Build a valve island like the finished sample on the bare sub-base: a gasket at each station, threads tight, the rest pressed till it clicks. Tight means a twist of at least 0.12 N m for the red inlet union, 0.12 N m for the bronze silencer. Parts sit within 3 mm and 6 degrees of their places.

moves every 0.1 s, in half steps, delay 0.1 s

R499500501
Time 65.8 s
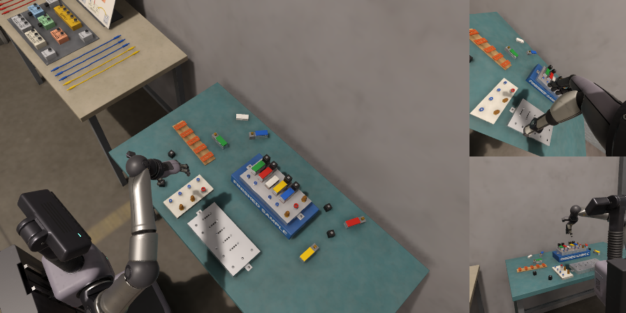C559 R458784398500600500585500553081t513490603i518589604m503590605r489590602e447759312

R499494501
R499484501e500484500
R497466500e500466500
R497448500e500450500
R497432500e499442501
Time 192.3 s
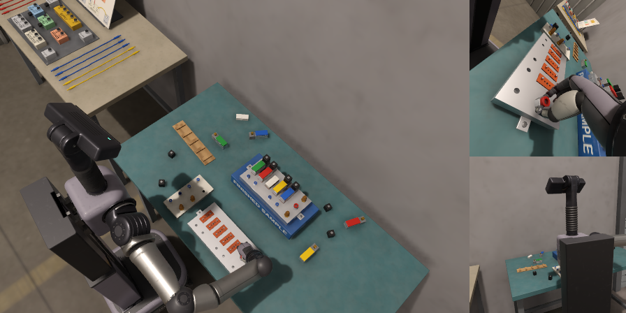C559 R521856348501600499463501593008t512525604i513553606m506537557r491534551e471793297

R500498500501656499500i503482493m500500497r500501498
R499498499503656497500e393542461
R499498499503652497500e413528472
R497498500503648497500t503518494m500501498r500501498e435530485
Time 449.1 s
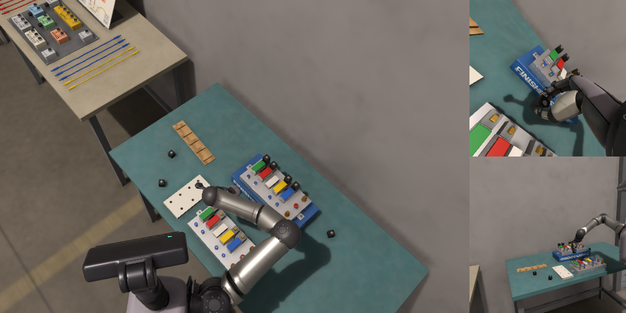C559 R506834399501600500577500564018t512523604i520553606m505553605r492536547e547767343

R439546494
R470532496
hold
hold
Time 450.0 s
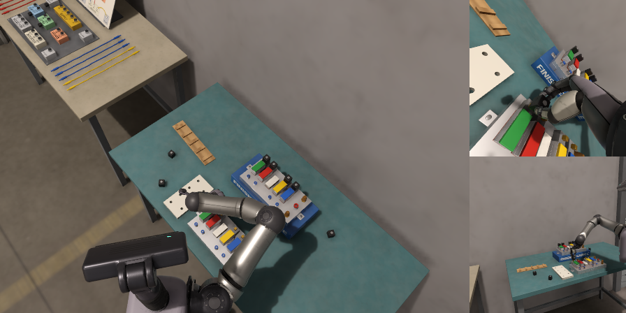C559 R494842399500600500575500566018t512523604i520552606m505553605r492536547e538769352

R497508500
R497508500
R499510499
R499510499
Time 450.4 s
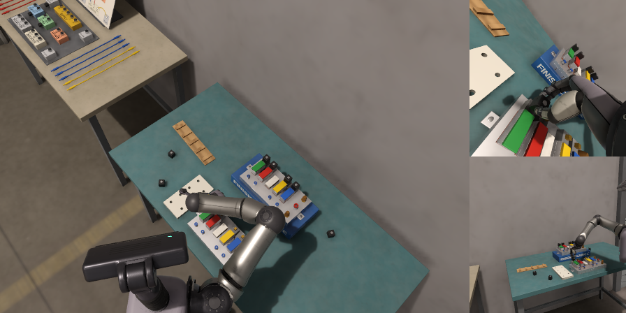C559 R493844399499600502577500564018t512523604i520553606m505553605r492536547e538769352

R499512499
R499512499
R499512499
R499512499
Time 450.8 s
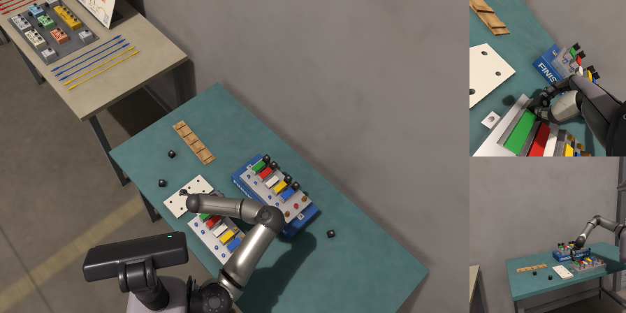C559 R494846399499600502577500564018t512523604i520553606m505553605r492536547e538770353

R499512499
R497512500
R499514499
R497518500
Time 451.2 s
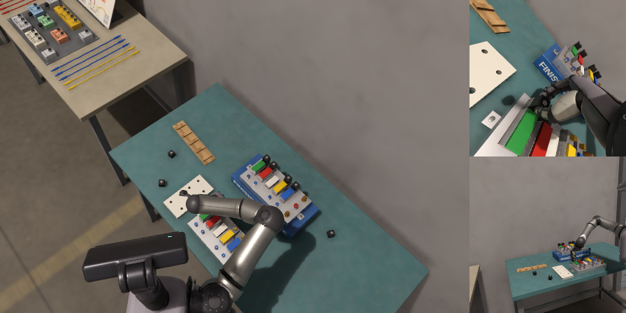C559 R494847399499600502577500564018t512523604i520553606m505553605r492536547e537771353

R499520499
R499520499
R499520499499500499500
R499514499
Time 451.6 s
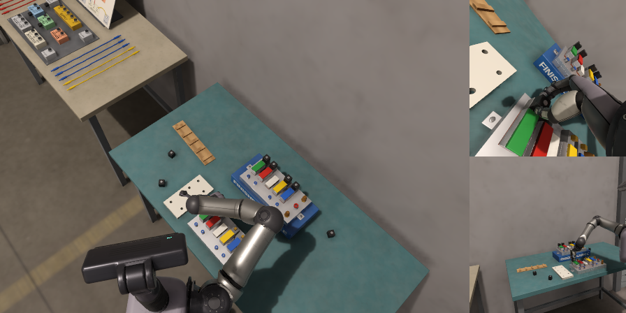C559 R494847399499600503577499564018t512523604i520552606m505553605r492536547e537771353

R499508499
R499502499
R499496499
hold
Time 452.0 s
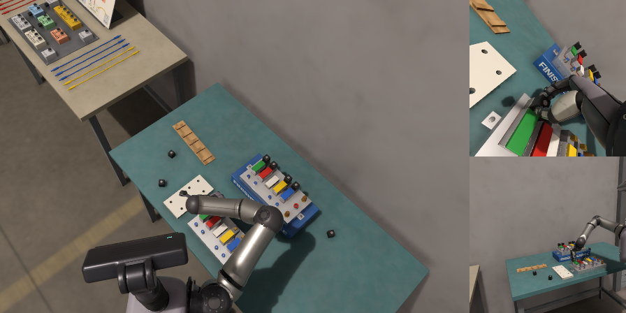C559 R494847399499600502577499564018t512523604i520553606m505553605r492536547e537770353

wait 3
Rt502518495i498490497m500492497
Rt499500500i500499500m500499500
Rt500498500i500501500m500501500
Rt500498500i500503500m500503500
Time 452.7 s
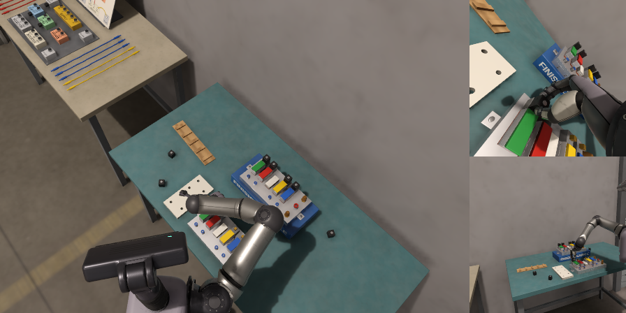C559 R494847399499600502577499564021t512521605i520553606m506554605r492536547e537770353

Rt500497499i500504499m500504499
Rt500494500i500509500m500508500r500499502
Rt501495500i500508500m500506500r500499504
Rt501497500i500505500r500498505
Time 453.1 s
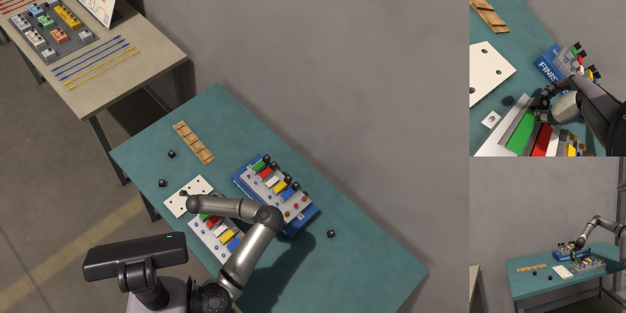C559 R494847399499600502577499564031t511517604i520560606m506560605r492535548e537770353

Rt501500500r500499505
Rr500499504
R497490500r500500503
R497474500e507496493
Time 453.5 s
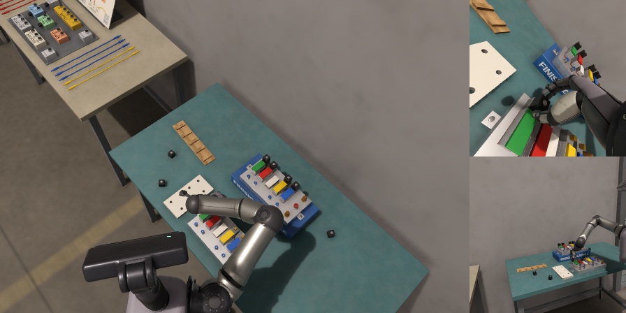C559 R494847399499600502577499564035t512516604i520563605m506562605r492533554e537770353

R511454497500502500500
R538436492500506500500
R576432484500510500500
R614442476500514500500
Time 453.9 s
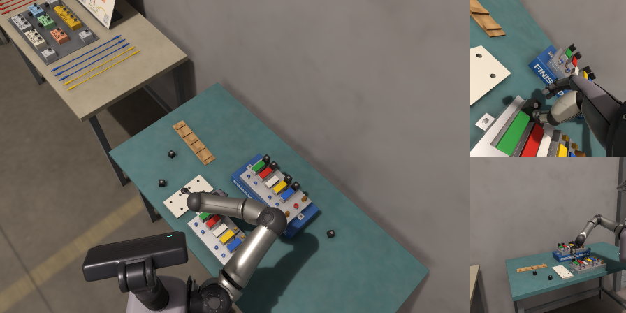C559 R496841399499600502578499563035t512516604i520563605m506562605r492534555e539769351

R644458471499516499500e599516390
R659474467499518499500e599534379
R666482465499520499500e592550372
R668484466499522499500e580562369
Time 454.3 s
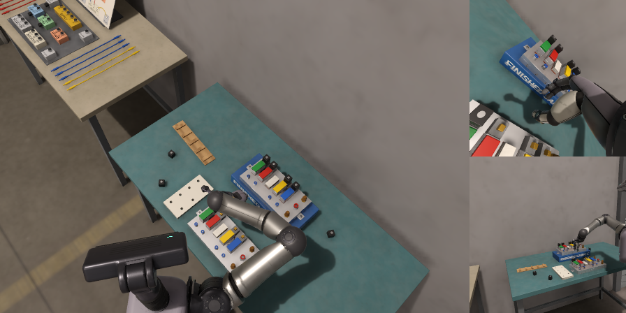C559 R521834394499600502583500555035t513516604i520563605m506562605r492534555e556771331

R668486466499522499500
R669486465499522499500
R669490465499520499500
R669494465499520499500
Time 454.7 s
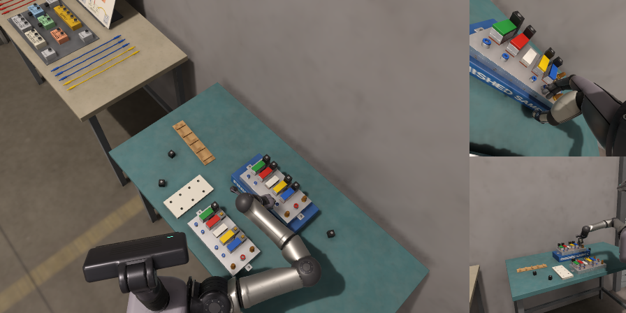C559 R543832390499600501588500547035t513516604i520563605m506562605r492534555e564779317

R668506466499520499500
R668520466499522499500
R665536467499522499500
R663546468499520499500
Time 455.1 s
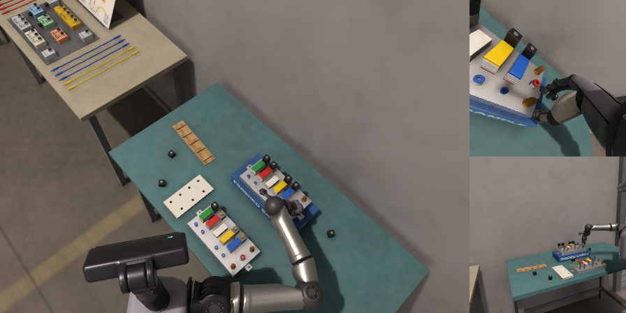C559 R572833384499600501593500536035t513516604i520563605m506562605r492534555e566793300

R662554467499520499500
R661556468499520499500
R655562468500520497500
R645568473500518497500
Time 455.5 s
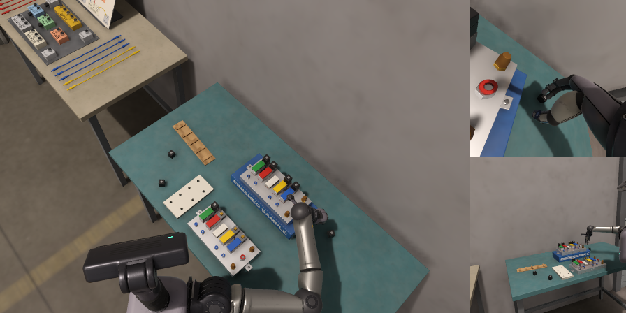C559 R596842379499600500597501526035t513516604i520563605m506562605r492534555e566797297

R620572476500514497500
R585568484501510499500
R549554492501506499500
R523532497
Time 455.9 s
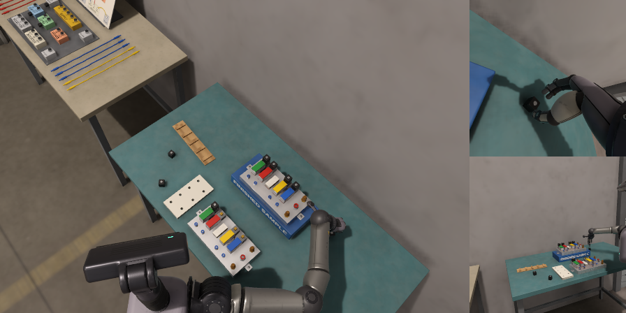C559 R611852376499600500598501520034t513516604i520563605m506562605r492534555e566796298

hold
hold
hold
hold
hold
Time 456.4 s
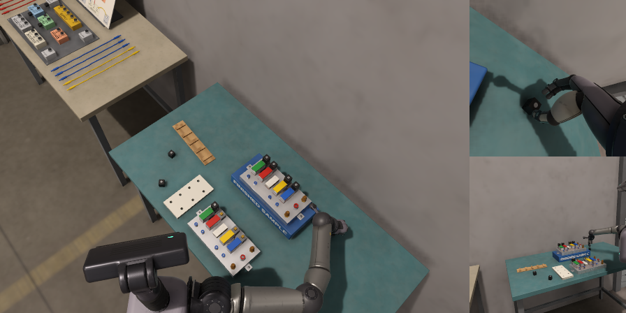C559 R613855375500600500598500519034t513516604i520563605m506562605r492534555e566795300

hold
R497498503
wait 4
R497514497
R496530496
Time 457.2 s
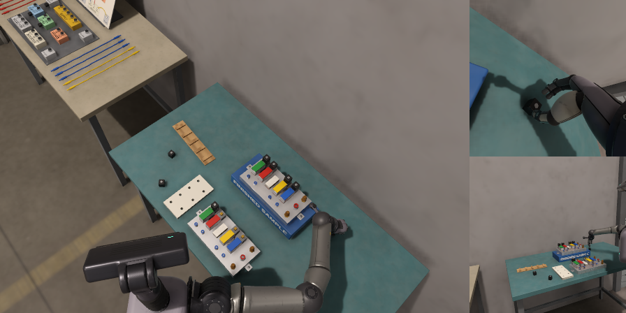C559 R613855376500600500598500519034t513516604i520563605m506562605r492534555e566795300

R496538496
R497538497
R499524499
R499514499
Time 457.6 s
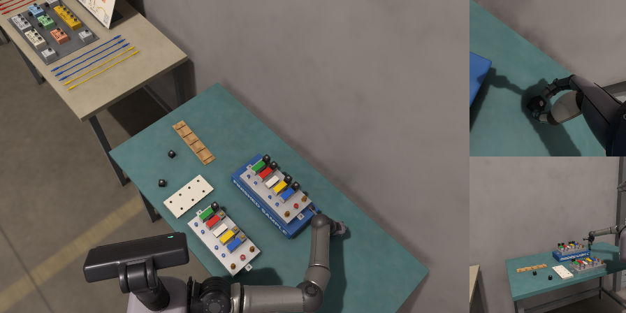C559 R613860375500600500598500519034t513516604i520563605m506562605r492534555e566794302

hold
hold
hold
hold
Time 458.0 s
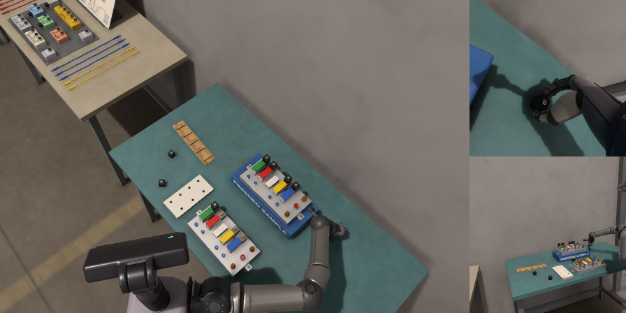C559 R613862375500600500598500519034t513516604i520563605m506562605r492534555e566793302

Rt500505500i500495500m500495500
hold
Ri500494500m500495500
Rt500504500i500494500m500495500
Rt500504500i500494500m500495500
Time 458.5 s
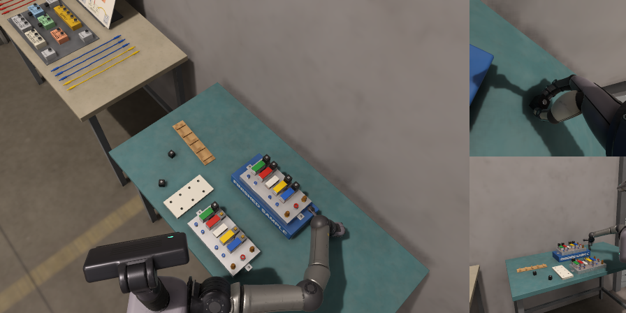C559 R613862375500600500598500519024t513521604i520557606m506557605r492534555e566793302

Ri500494500m500495500
Rt500505499i499496499m500498499
Rt502519494i498491497m499492496r500500498
Rt504531487i497486494m499487493
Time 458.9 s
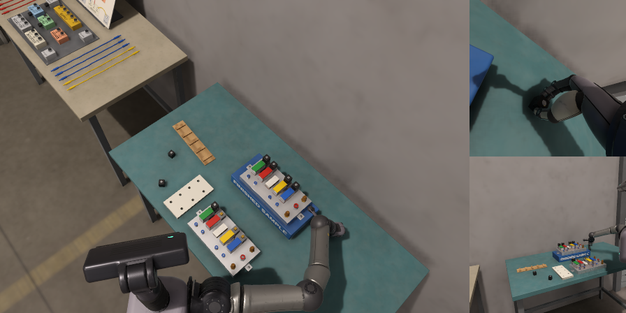C559 R613862375500600500598500519021t512521605i520554606m506555605r492534555e566793302

Rt504534484i497484493m499485492r500500497
R499492499i498482493m499484493
R499482499t504532485r500500498
R493462499i498481493r500500498
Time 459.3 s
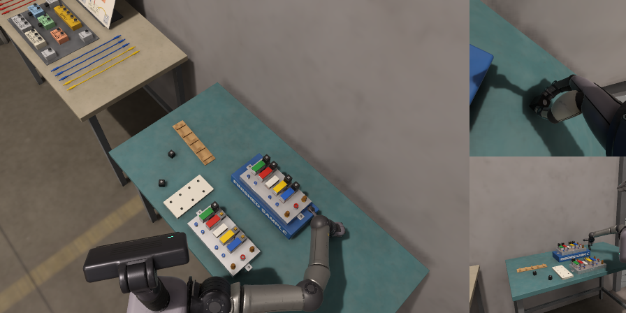C559 R613861375500600500598500519018t513524604i520554605m505554605r492534552e566793302

R484438499r500500498
R456422497500496500500
R416416492500490500500r500500498
R378422489499484499500
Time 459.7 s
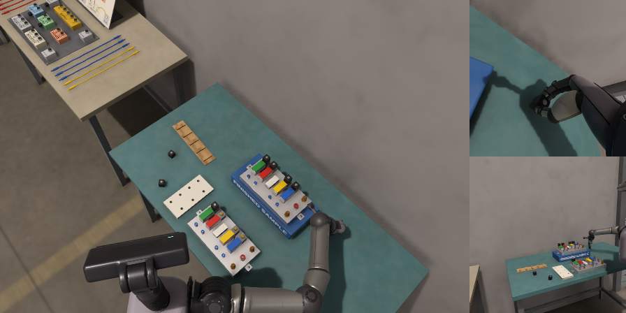C559 R608852375499600500598501521018t513524604i520554606m505554605r492534550e566798296

R351432488500480497500
R337442491500478497500r500501498
R333450495500478500500
R329456500499478501500
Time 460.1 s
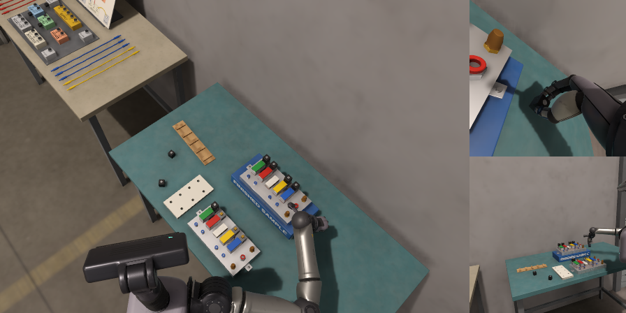C559 R586842374501600500595499531018t513524604i520554606m505554605r492535548e565803290

R326462505499476501500
R325470510499476501500t503532485r500501499
R324480517499476501500
R324488522499476501500
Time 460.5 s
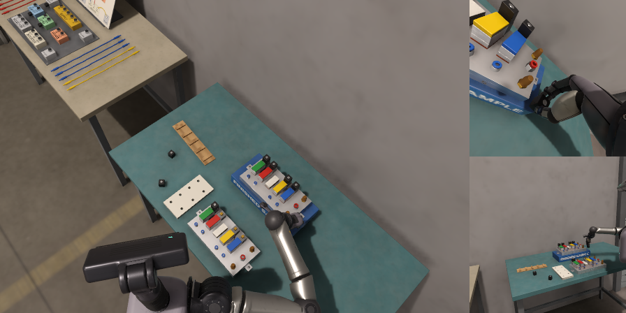C559 R560837375501600501591499542018t512524604i520554606m505554605r492535547e566799294

R324494525499476501500
R324496531499474501500
R325498535499476501500
R327498539499476501500
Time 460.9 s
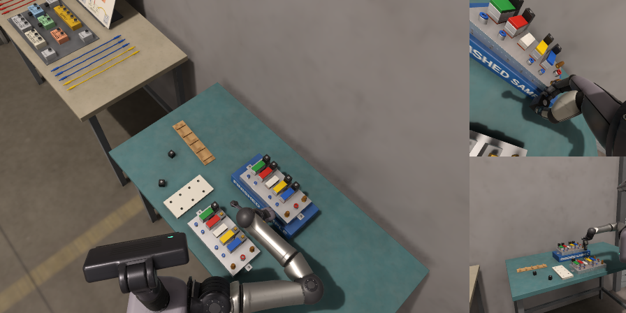C559 R535836380501600501585499553018t512524604i520554606m505554605r492536546e565784312

R327500545499476501500
R337508546499476501500e409420651
R352522544499480501500e407450635
R383534535499484501500
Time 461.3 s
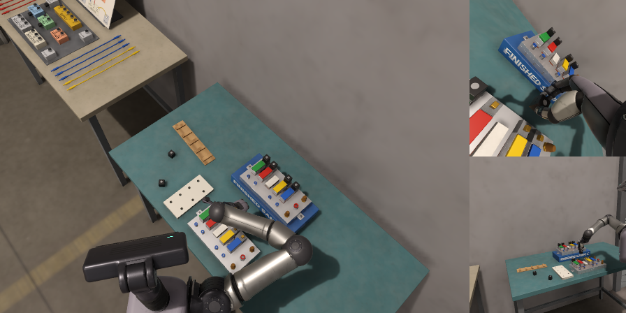C559 R513836387501600500578499562018t512524604i520554606m505554605r492536546e557771330

R421540524
R455536512
hold
R490510502501498501500
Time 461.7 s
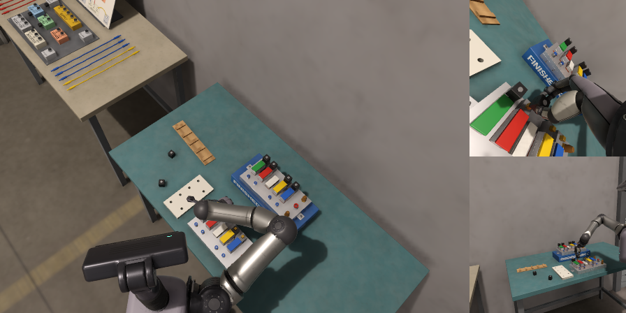C559 R501842391501600500575500566018t512524604i520554606m505554605r492536546e546768344

hold
R497500500
hold
hold
R497500497501502499500
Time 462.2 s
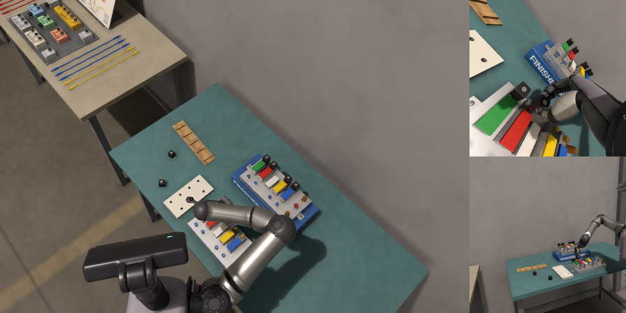C559 R501843391500600500575500567018t512524604i520554606m505554605r492536546e546769345

R496500499506502497500
R496504499
R497506500503502497500
R499508499
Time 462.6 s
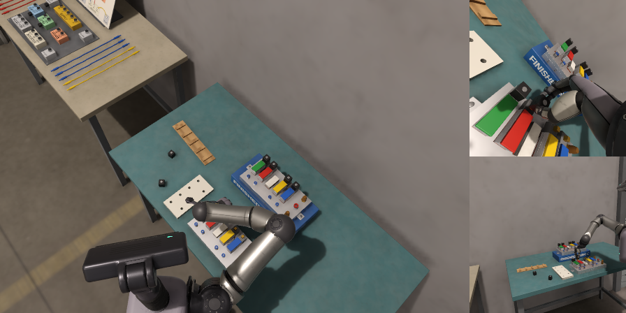C559 R500843391501600502575498566018t512524604i520554606m505554605r492536546e545769346

R499510499
R499510499
R499510499
R499510499
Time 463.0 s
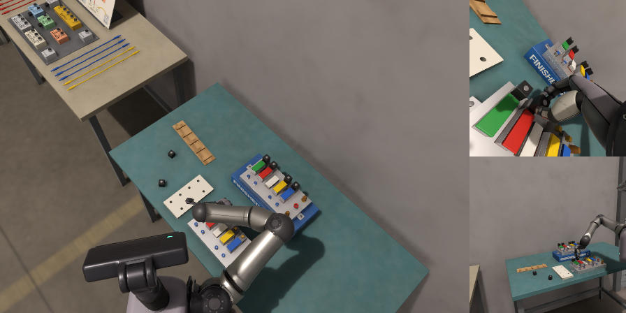C559 R500845391502600502575497566018t512524604i520554606m505554605r492536546e544769346

R499512499
R497512500
R497514500
R497514500
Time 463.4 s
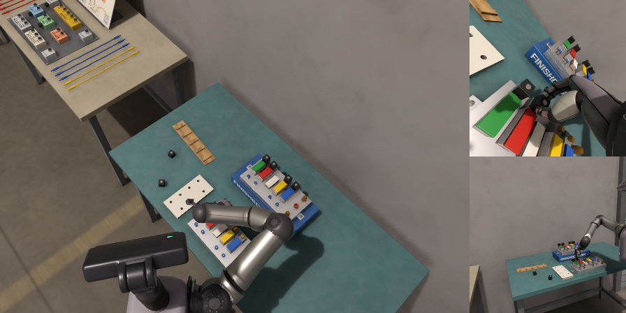C559 R500847391502600502575497566018t512524604i520554606m505554605r492536546e544770347

R499514499
R499516499
R499520499
R499520499
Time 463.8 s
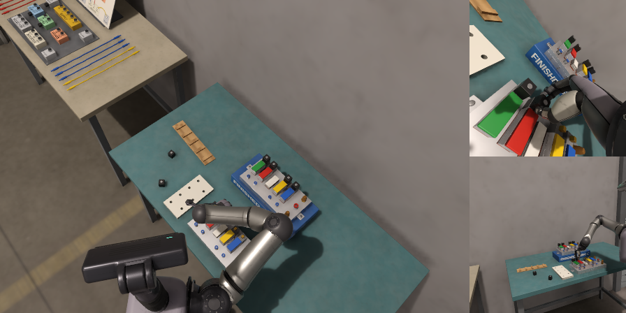C559 R500847391502600503575497566018t512524604i520554606m505554605r492536546e544770348

hold
R499514499
R499506499
R499500499
R499496499
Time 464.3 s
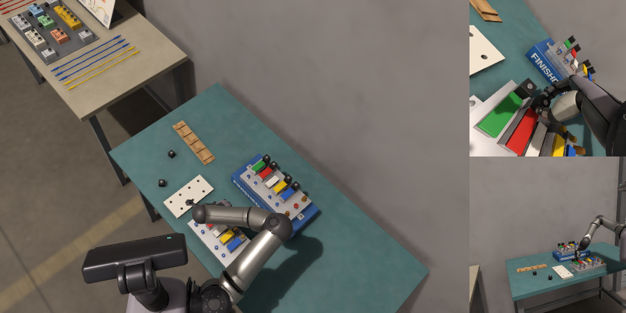C559 R500847391502600503575497566018t512524604i520554606m505554605r492536546e544770348

R499496499
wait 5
R499498499
hold
hold
Rt502517494i499490497m500491496
Rt499500500i500499500m500499500
Rt500499500i500502500m500501500
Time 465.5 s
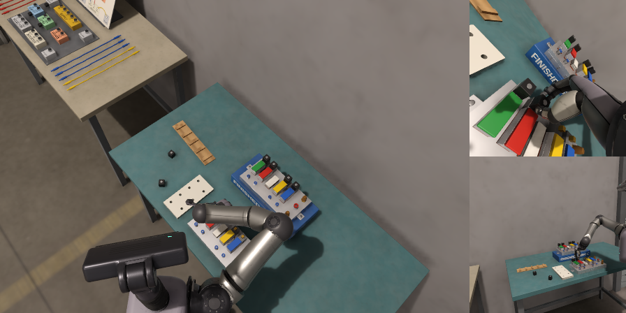C559 R501847391502600502575497566019t512523604i520554606m505555605r492536546e544770347

Rt500498500i500503500m500503500
Rt500497500i500504500m500504500
Rt500493500i500508500m500508500r500499502
R499498499r500499504
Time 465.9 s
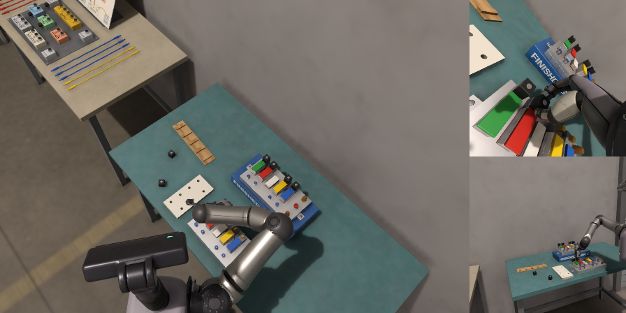C559 R501847391502600502575497566028t512519604i520559606m505559606r492535547e544770347

Rt501496500r500498505
Rr500498505
Rr500499505
R499494499r500500504
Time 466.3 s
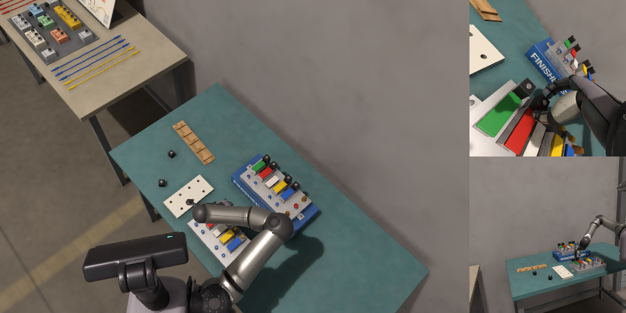C559 R501847391502600502575497566037t512515604i520564606m505564606r492533553e544770347

R499484499499500501500
R499476499497500503500
R497470500
R497472500497500503500e511498488
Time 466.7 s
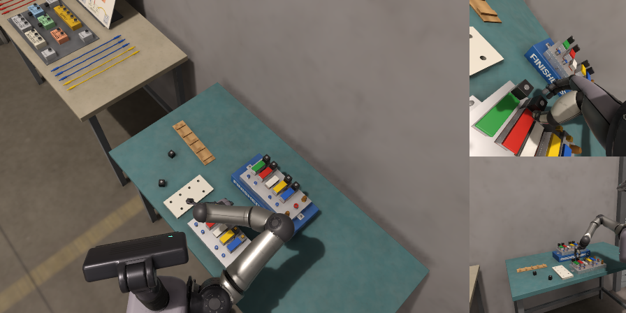C559 R501844391501600501575499566037t512515604i520564606m505564606r492534555e545769346

R497480500e507498493
hold
hold
hold
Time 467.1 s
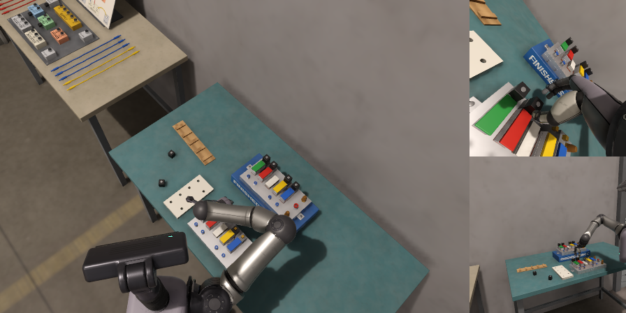C559 R501842391500600500575500566037t512515604i520564606m505564606r492534555e546769345

hold
B504502500
B515506500
B531512500
B543518500
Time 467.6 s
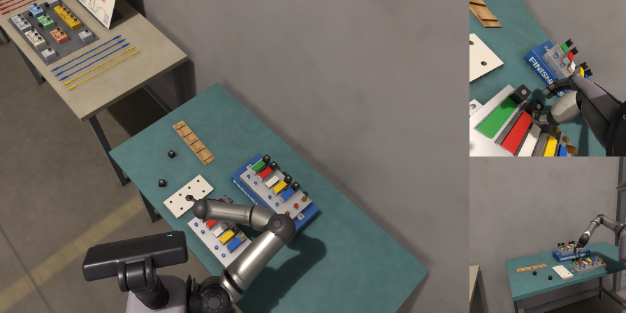C559 R499841395500600501575500566037t512515604i520564606m505564606r492534555e543769351

B549520500
R496500504499500499500 B546519500
B536514500
R503496491 B520508500
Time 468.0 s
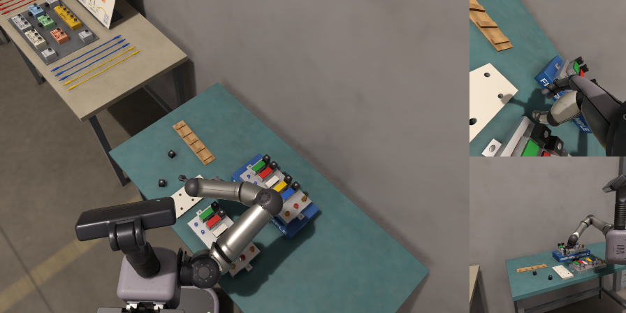C559 R491842416500600500575500566037t512515604i520564606m505564606r492534555e536768369

hold
hold
hold
hold
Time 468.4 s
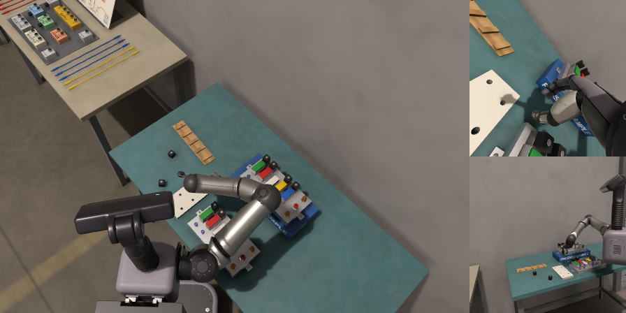C559 R491841416500600500575500566037t512515604i520564606m505564606r492534555e536768371

hold
hold
hold
R496498499500498500500i500499500m501499500
